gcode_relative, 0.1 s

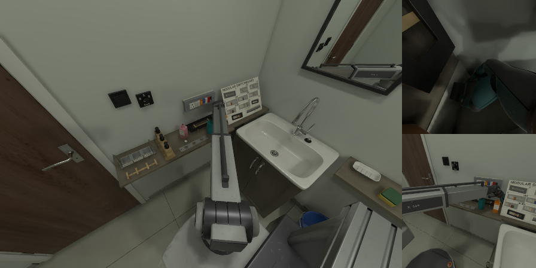R 663 -632 33, -22 -55 -80, 94 -33 -3, 17, tips 15 22 122, 15 72 123, 6 36 87, -8 31 78, -19 32 71. Base. Camera 16 120 770, 55 -43 -72, -62 -79 0

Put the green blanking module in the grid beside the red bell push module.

G91 G1 X-0.5 Y-0.1 Z1.2 A0.1 B-0.1 C0.1 S2.4
